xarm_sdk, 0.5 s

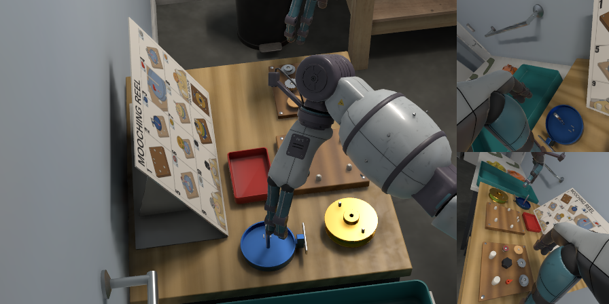R 703 73 155, 4 4 -100, 18 98 5, 119, tips 21 -14 152, 30 130 154, 6 130 155. L 618 587 155, 0 -1 -100, -14 -99 1, 119, tips 21 14 152, 30 -130 154, 6 -130 154. Camera 399 1415 1311, 24 -60 -76, -95 -30 -6
right.set_servo_cartesian([703.0, 72.7, 154.6, 177.1, 1.8, 169.6])
right.set_gripper_position(850)
right.move_thumb(21.3, -13.6, 151.9)
right.move_index(29.9, 129.6, 153.6)
right.move_middle(5.8, 130.3, 154.5)
left.set_servo_cartesian([618.5, 587.2, 155.0, 179.6, 0.2, -7.8])
left.set_gripper_position(850)
left.move_thumb(21.4, 13.6, 151.9)
left.move_index(29.9, -129.6, 153.6)
left.move_middle(5.8, -130.1, 154.5)

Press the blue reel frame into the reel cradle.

right.set_servo_cartesian([703.2, 88.8, 113.6, 177.0, 3.3, 202.4])
right.move_thumb(21.2, -13.5, 151.9)
right.move_index(30.0, 129.5, 153.6)
right.move_middle(5.7, 130.2, 154.5)
left.set_servo_cartesian([658.4, 605.2, 114.9, 180.0, 0.5, 12.2])
